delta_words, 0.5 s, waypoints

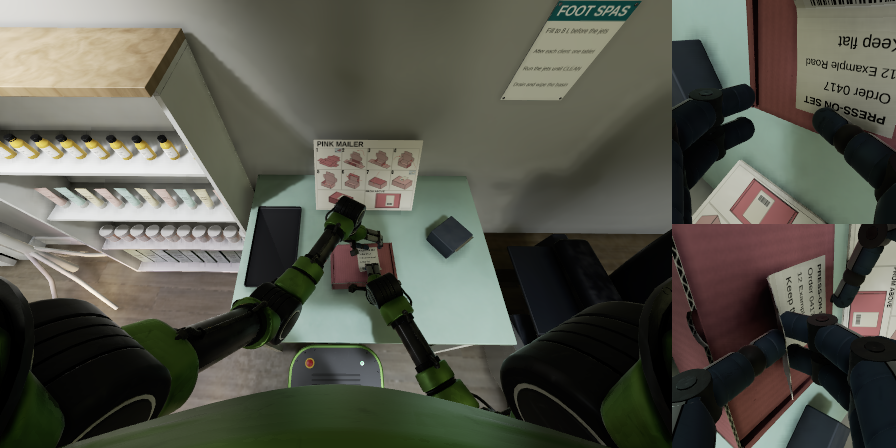R 118 872 315, -3 64 77, -3 -77 64, 0, tips 0 -6 144, 12 5 146, -12 6 146. L 128 854 403, 64 77 -3, -76 64 3, 36, tips 0 27 146, 12 -26 146, -12 -26 146. Base. Head 0 60. Camera 976, 0 87 50, 100 0 0

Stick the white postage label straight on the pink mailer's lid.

R right 1 down 1 near 2 tipaway 0t500527483i500474485m500477487 L right 3 down 1 cw 1 open 1t500500500i500500500m500500500 B500500500
